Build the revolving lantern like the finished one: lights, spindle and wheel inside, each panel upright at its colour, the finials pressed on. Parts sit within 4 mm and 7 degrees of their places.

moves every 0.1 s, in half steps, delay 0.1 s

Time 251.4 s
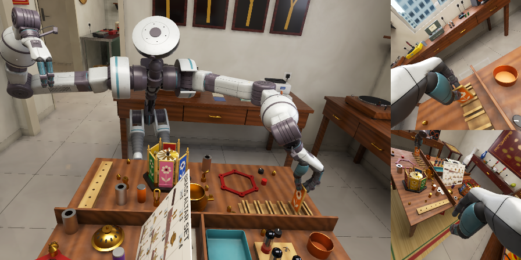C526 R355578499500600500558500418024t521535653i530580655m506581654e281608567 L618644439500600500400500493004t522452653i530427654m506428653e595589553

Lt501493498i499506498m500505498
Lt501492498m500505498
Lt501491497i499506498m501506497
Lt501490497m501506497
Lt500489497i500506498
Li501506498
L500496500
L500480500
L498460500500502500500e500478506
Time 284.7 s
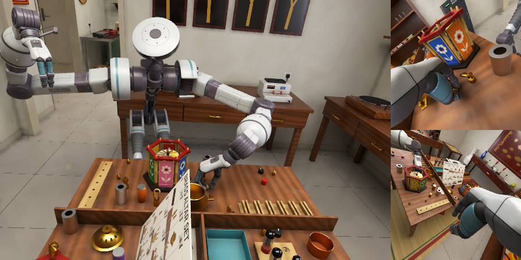C526 R355578499500600500558500418024t521535653i530580655m506581654e281608566 L530673467501600500600499504009t522455653i531425654m505426653e602617565

L500482500
L498458500
L496424502e504470498
L492400505500502502500e504458496
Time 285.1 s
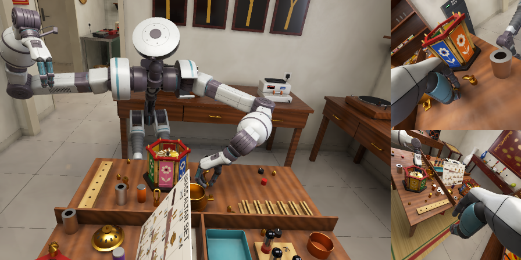C526 R355578499500600500558500418024t521535653i530580655m506581654e281608566 L529665468500600500600500504009t522454653i531425654m505425653e602614565

L485382511e504450496
L473378518500502500500e502454496
L456384529500502500500e500454494
L442394538e497456492
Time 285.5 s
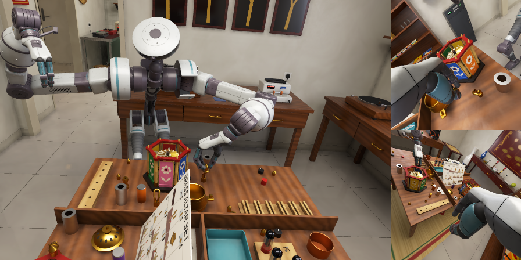C526 R355578499500600500558500418024t521535653i530580655m506581654e281608566 L524641471500600500600500503009t522454653i531425654m505425653e603604564

L431410547e497460492
L429426549500502500500e498468494
L437448544e495478492
L450468533e498486496
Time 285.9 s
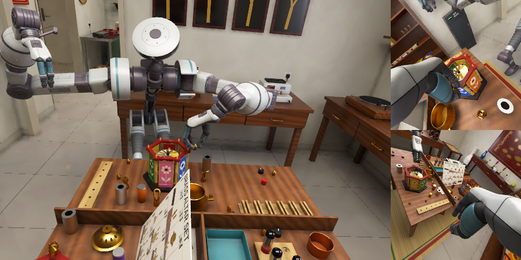C526 R355578499500600500558500418024t521535653i530580655m506581654e281608566 L510625480500600499600500502008t522454653i531425654m505425653e602597563

L469500520
L485522511
L494524504
L498510500500500502500
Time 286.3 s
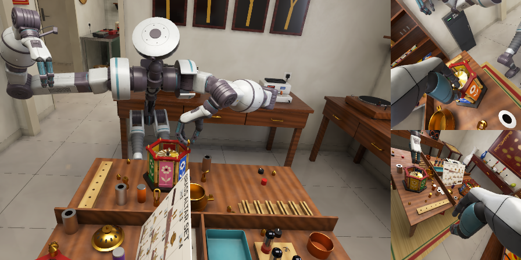C526 R355579499500600500558500418024t521535653i530580655m506581654e281608566 L506627483500600500600500502008t522454653i531425654m505425653e602598563

hold
hold
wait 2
L502502502
L504504502498500498500
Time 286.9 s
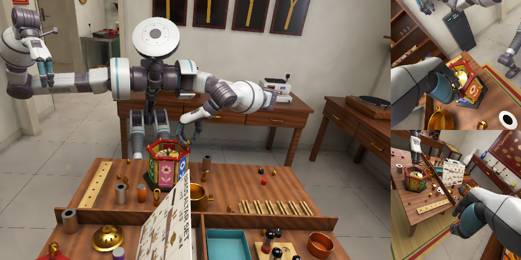C526 R355578499500600500558500418024t521535653i530580655m506581654e281608566 L506627483499600500600501502008t522454653i531425654m505425653e602599563

L504506502
L502508502
L500510500
L500510500
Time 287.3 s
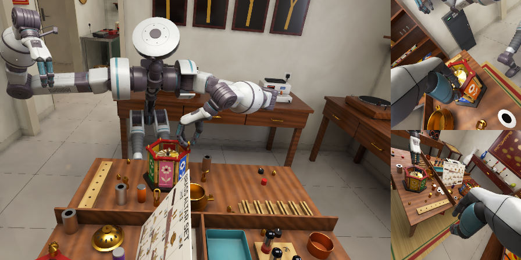C526 R355578499500600500558500418024t521535653i530580655m506581654e281608566 L506629483500600499600500502008t522454653i531425654m505425653e603599563

L500510500
L500510500
L500510500
L500510500
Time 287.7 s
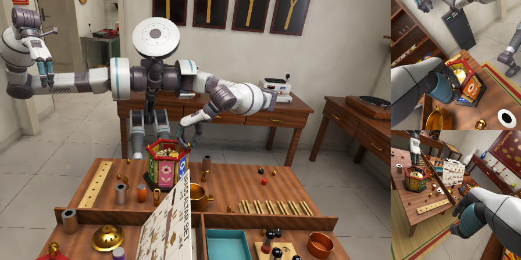C526 R355578499500600500558500418024t521535653i530580655m506581654e281608566 L506631483500600499600500502008t522454653i531425654m505425653e603600564

hold
L500504500
L500500500
hold
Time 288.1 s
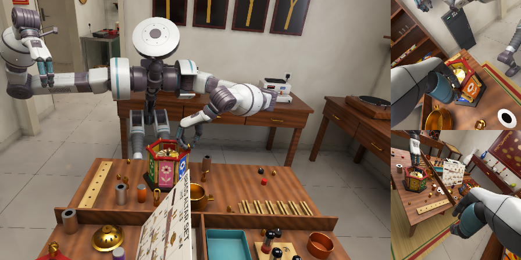C526 R355578499500600500558500418024t521535653i530580655m506581654e281608566 L506631483500600498600500502008t522454653i531425654m505425653e603601564

hold
hold
hold
hold
Lt500495498i500502499m500502499
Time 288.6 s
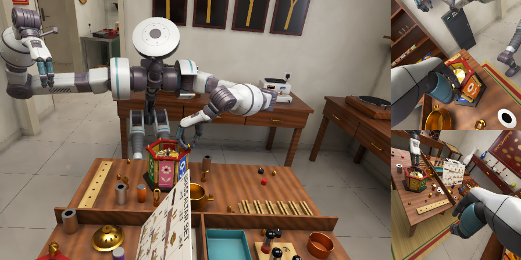C526 R355578499500600500558500418024t521535653i530580655m506581654e281608566 L506631483500600499600500502008t522454653i531425654m505425653e603601564

Lt500499500i500501500m500501500
Lt500501500i500499500m500499500
hold
Lt500501500i500499500m500499500
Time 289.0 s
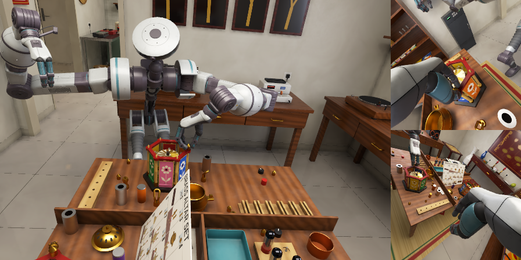C526 R355578499500600500558500418024t521535653i530580655m506581654e281608566 L506631483500600499600500502011t522455654i531424654m505424653e603601564

Lt500501500i500499500m500499500
Lt500504500i500496500m500496500
Lt500509499i499492500m500492500
Lt500508500m501493501
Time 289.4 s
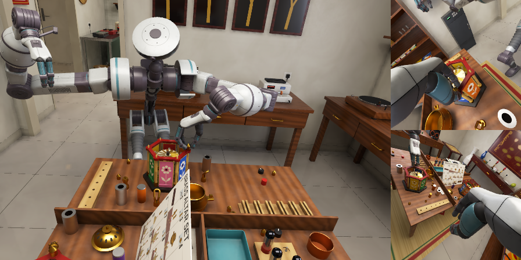C526 R355578499500600500558500418024t521535653i530580655m506581654e281608566 L506631483500600499600500502019t522459653i531420654m505420653e603601564

Lt499506500i499497500m501497501
L500498500i499501500
L500494500i500503500m500502500
L500488500m500503500
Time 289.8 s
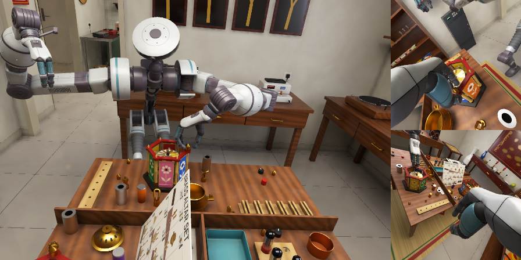C526 R355578499500600500558500418024t521535653i530580655m506581654e281608566 L506631483500600499600500502027t521465653i530418654m506417654e603600564

L498476500
L496472500
L498480500
hold
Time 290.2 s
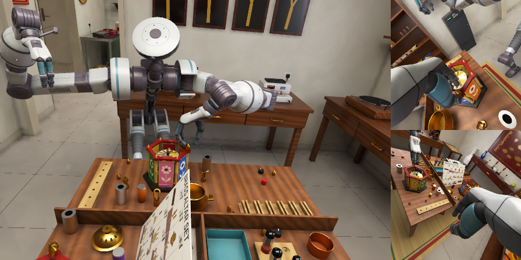C526 R355578499500600500558500418024t521535653i530580655m506581654e281608566 L506626483500600498600500502025t521465653i530419654m506419654e602599563

hold
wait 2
Lt500498500m500502500
Lt500495500i500503500m500505500
hold
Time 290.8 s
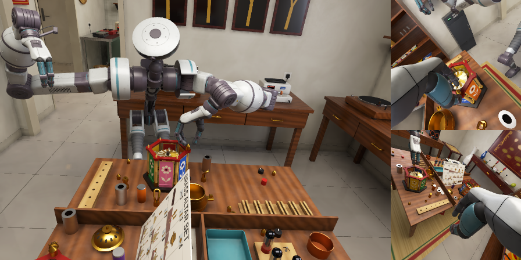C526 R355578499500600500558500418024t521535653i530580655m506581654e281608566 L506626483500600499600500502022t521463653i530420654m506421654e602599563

Lt500495500i500503500m500505500
Lt500495500i500503500m500505500
Li500503500m500505500
Lt500495500i500503500m500505500
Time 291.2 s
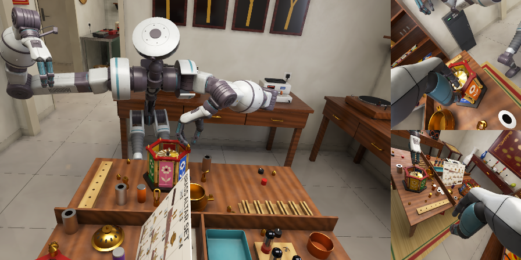C526 R355578499500600500558500418024t521535653i530580655m506581654e281608566 L506626483500600499600500502011t522457653i530424654m506428654e602599563

Lt500495500i500504500m500505500
Lt500495500m500505500
Lt500495500i500504500m500505500
Lt500496500i500504500
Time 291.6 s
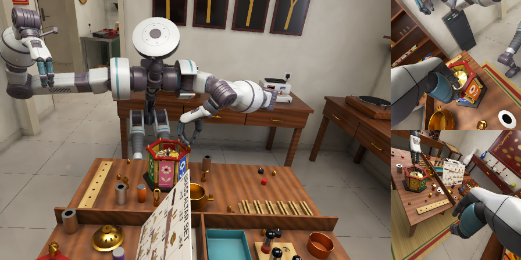C526 R355578499500600500558500418024t521535653i530580655m506581654e281608566 L506626483500600499600500502000t522451653i530428654m506434655e602599563

Li500504500
L500502500i500504500
L500510500i500504500
L500516500i500504500
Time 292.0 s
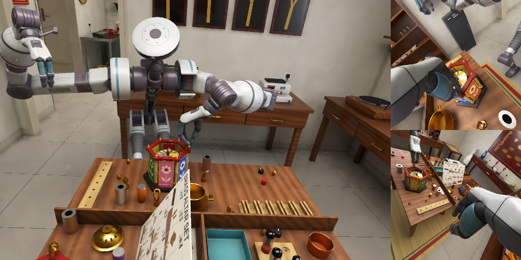C526 R355578499500600500558500418024t521535653i530580655m506581654e281608566 L506627483500600499600500502000t522449654i530432655m506436654e602599563

L500518500t500492498i499503499m500502499
L500518500t501488497i499505498m500503499
L500524500t500492498i499502499m500501500
L502528500i500503498
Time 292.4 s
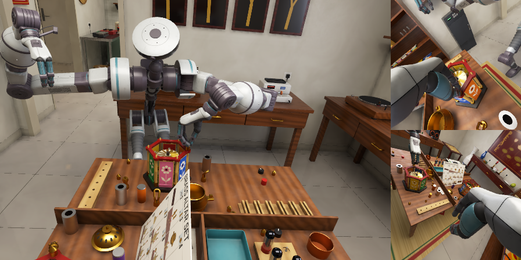C526 R355578499500600500558500418024t521535653i530580655m506581654e281608566 L505628484500600498600500502000t522447653i530432655m506438653e602600563

L502528498i500504498
hold
hold
hold
hold
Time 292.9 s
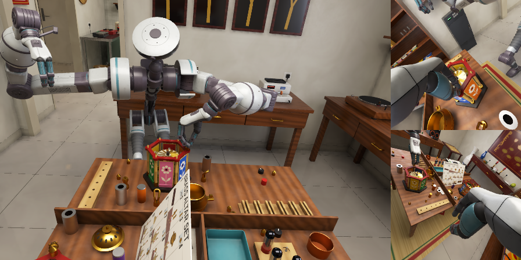C526 R355578499500600500558500418024t521535653i530580655m506581654e281608566 L505629483500600498600500502000t522446653i530429655m506438653e602601563

hold
L502498500t500497499i499504499e500490500
L500472500t500499500i500501500e498478496
L490448503t500501500i500500499e493474488
L473438510500498500500t500505500i500496500m500496500e489472483
L439454522500496500500t500508500i500494500m500491500e484472477
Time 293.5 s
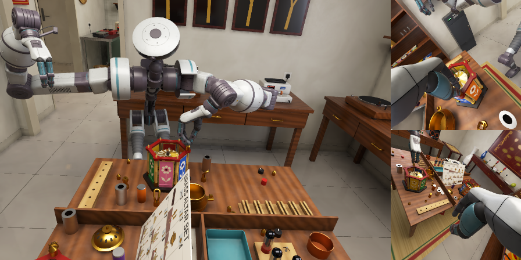C526 R355579498500600500558500419024t521535653i530580655m506581654e281608566 L504622484500600499600500502000t522447653i530430655m506438654e601596561

L408476532500494500500t499511500i500492500m500488501e480476471
L386498540502492500500t499512500i500490500m500488501e471482460
L377506542500490500500t500512500i500489500m500488501e467486454
L373510545500488502500t500511500i500491500m500490500e458484449
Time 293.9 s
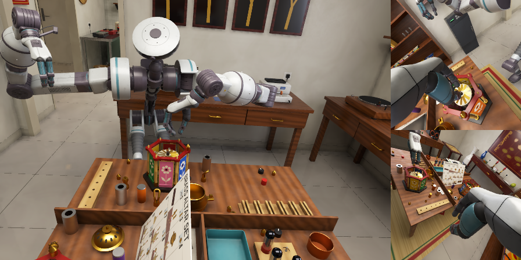C526 R355578499500600500558500418024t521535653i530580655m506581654e281608566 L485618490501600499600499507017t521459653i530420655m506424654e596592553

L373512545500488502500i500495500e452480445
L375520544500486502500i500499500e448482443
L377534544500486502500i500502500e444488442
L384552540500488502500i500503500e444496444
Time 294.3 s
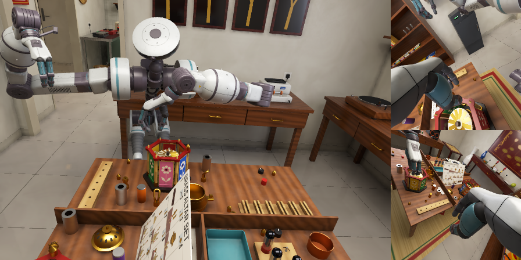C526 R355578499500600500558500418024t521535653i530580655m506581654e281608566 L459621498501600500599499516033t521468653i530413655m506416654e585588541

L394570537500488502500e442506446
L412594530500488502500e451524453
L431610525500488504500e457544463
L455618517498490504500e472558476
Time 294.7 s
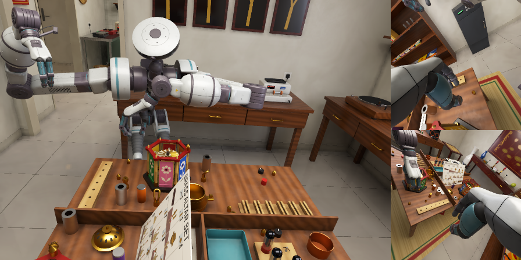C526 R355578499500600500558500418024t521535653i530580655m506581654e281608566 L439637504501600500597499524032t521468653i530416655m506416654e575591531

L473614510498492502500e483564485
L486596505e491558493
L496572502e498548500
L500540502e500528502
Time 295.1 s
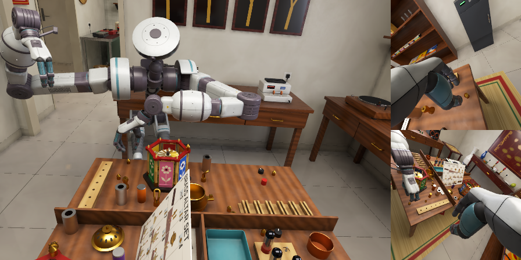C526 R355578499500600500558500418024t521535653i530580655m506581654e281608566 L434658506500600500596500529032t521468653i530416655m506416654e572602529

L500516500e502510502
L500504500500498500500
hold
hold
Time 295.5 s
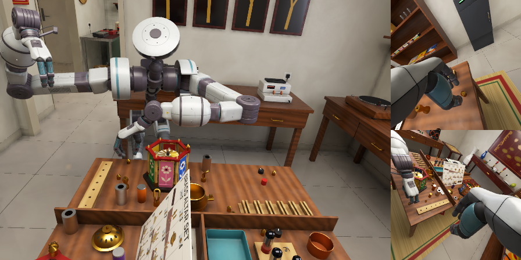C526 R355578499500600500558500418024t521535653i530580655m506581654e281608566 L434662506500600500596500530032t521468653i530416655m506416654e572603529

hold
L498510504
L497522508
L497536510
L498542506
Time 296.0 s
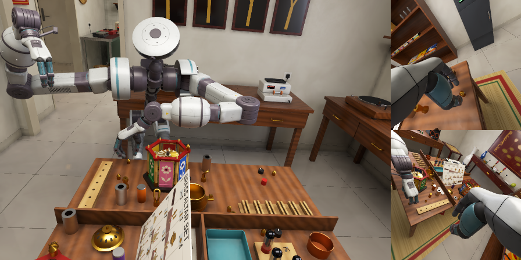C526 R355578499500600500558500418024t521535653i530580655m506581654e281608566 L433665507500600500596500530032t521468653i530416655m506416654e572606529

L500544502
L500538500
L500522502
L500508502498502500500
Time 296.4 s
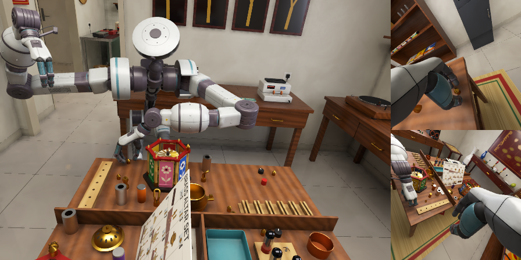C526 R355578499500600500558500418024t521535653i530580655m506581654e281608566 L433673508500600500596500530032t521468653i530416655m506416654e571612529

L500500500
hold
Lt500496500i500503500m500503500
Lt500495500i501503500m499504499
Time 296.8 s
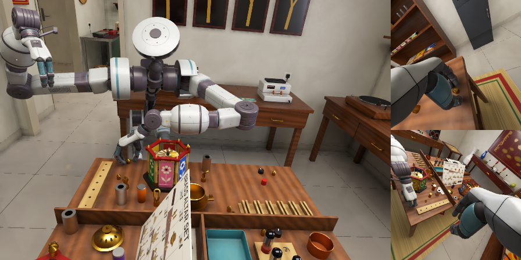C526 R355578499500600500558500418024t521535653i530580655m506581654e281608566 L433673508500600499596500529032t521468653i530416655m506416654e572612529

Lt500495500i501503500m500505499
Lt500495500i500504500m500505499
Lt501495500m500504499
Lt501494500i500504499m500504499
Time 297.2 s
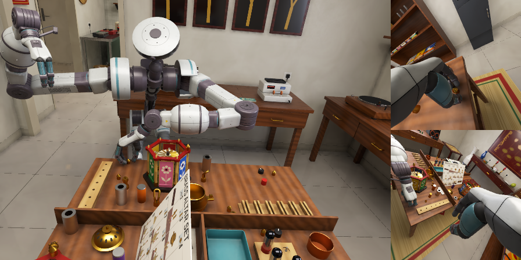C526 R355578499500600500558500418024t521535653i530580655m506581654e281608566 L433673508500600499596500529020t521462653i531421655m506422653e572612529

Lt501494500i500505499m500504499
Lt501494499i500505499m500504499
Lt501493499m500504499
Lt501491498i499505499m500504499
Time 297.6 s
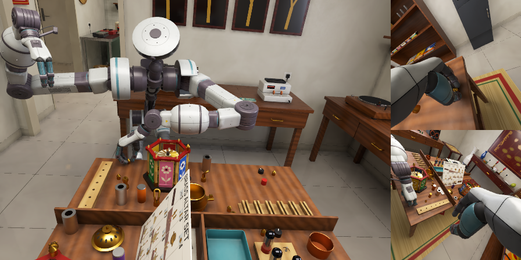C526 R355578499500600500558500418024t521535653i530580655m506581654e281608566 L433673508500600499596500529011t522456653i531425654m505426652e572612529

Lt500491498
Lt499491498
Lm501503499
L500496500
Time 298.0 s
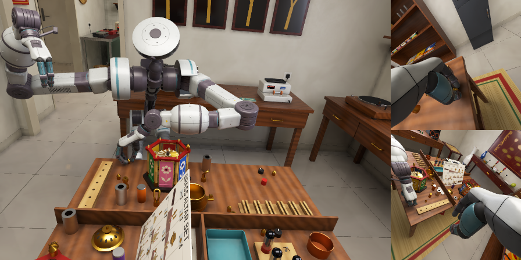C526 R355578499500600500558500418024t521535653i530580655m506581654e281608566 L433673508500600499596500529009t522455653i530425654m505426653e572612529

L500478500e502480498
L502452498500498500500e504464498
L506416494500494500500e508444499
L513392487502492500500e514432505
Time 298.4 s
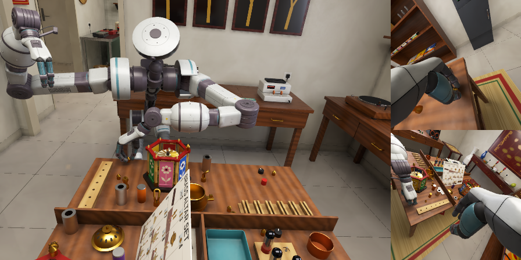C526 R355578499500600500558500418024t521535653i530580655m506581654e281608566 L433667508500600499595500530009t522455654i530425654m506426653e572605529

L530380472500488500500e525424516
L545382459500484500500e536428528
L562390444502482500500e543436537
L572400433502482500500e545450541
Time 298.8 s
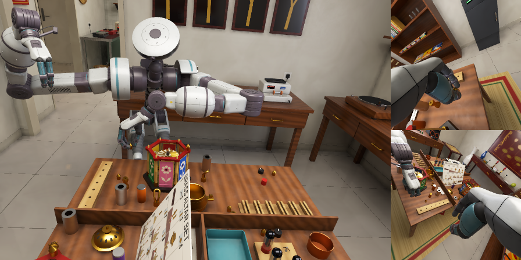C526 R355578499500600500558500418024t521535653i530580655m506581654e281608566 L440643502500600499592500538009t522455654i530425654m506426653e578591534

L575412429502482500500e543460541
L574424431500484500500e537470538
L566444439500488500500e530480532
L553470450500492500500
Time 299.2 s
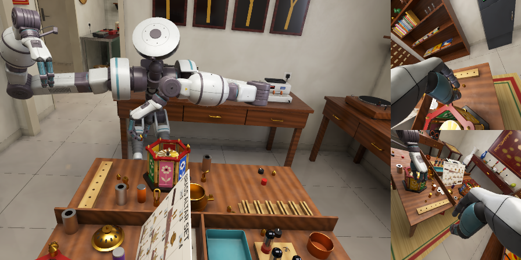C526 R355578499500600500558500418024t521535653i530580655m506581654e281608566 L456625488499600500587501549009t522455654i530425654m506426653e586584542

L534504470
L517526483500498498500
L506526494
hold
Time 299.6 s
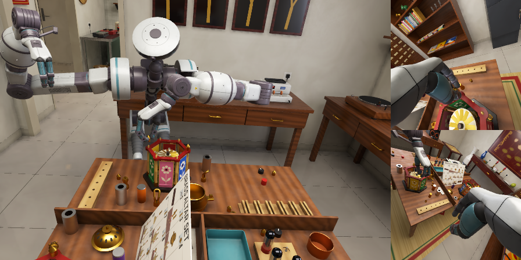C526 R355578499500600500558500418024t521535653i530580655m506581654e281608566 L462626483499600500586500551009t522455654i530425654m506426653e588587544

hold
hold
hold
hold
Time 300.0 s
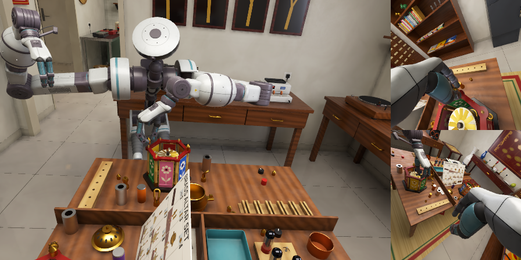C526 R355578499500600500558500418024t521535653i530580655m506581654e281608566 L462627482500600500586500551009t522455654i530425654m506426653e588587544

L500502500
L500506502498500500500
L500510502
L500512500
L500510500
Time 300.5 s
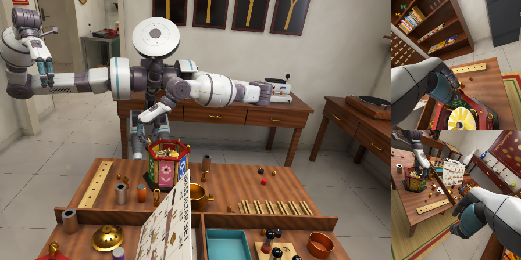C526 R355578499500600500558500418024t521535653i530580655m506581654e281608566 L462628483500600499586501552009t522455654i530425654m506426653e588588544

L498510500
L498510500
L500510500
L500508500
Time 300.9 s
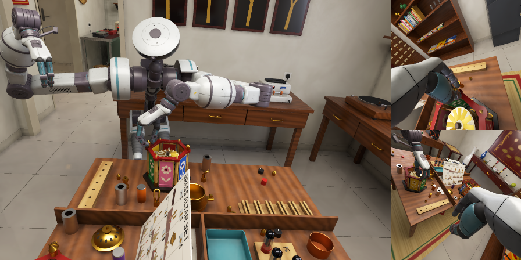C526 R355578499500600500558500418024t521535653i530580655m506581654e281608566 L462630483500600499586501552009t522455654i530425654m506426653e588589544

L500508500
L500508500
hold
L500500500
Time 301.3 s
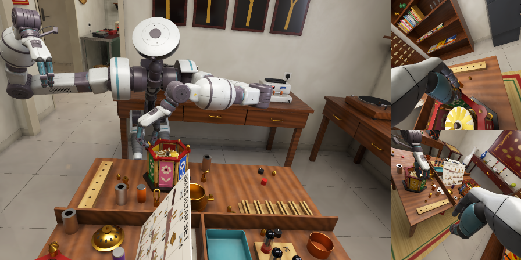C526 R355578499500600500558500418024t521535653i530580655m506581654e281608566 L462632483500600499586501552009t522455654i530425654m506426653e588590544

hold
hold
hold
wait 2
Lt500492498
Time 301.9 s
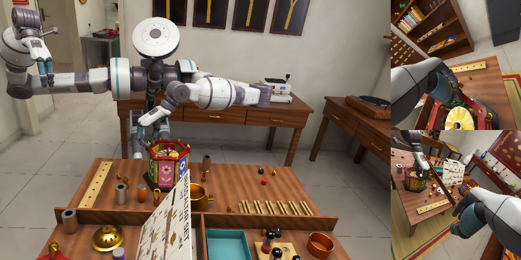C526 R355578499500600500558500418024t521535653i530580655m506581654e281608566 L462632483500600499586501552009t522455654i530425654m506426653e588590544

Lt500497499i500502499m500501499
Lt500501500i500499500m500499500
L500500500
Lt500501500i500499500m500499500
Li500499500m500499500
